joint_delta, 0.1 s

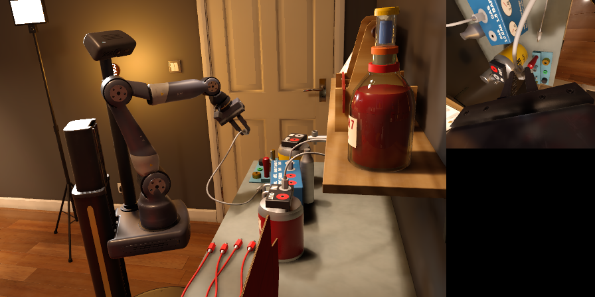R joints -14 -8 98 -8 57 119, 432 66 271, 55 2 -84, -82 22 -53, 19. Torso joints 398. Base. Camera 171 -1407 733, 11 94 -34, 99 -14 -8

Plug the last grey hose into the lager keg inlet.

R402526428388552503481
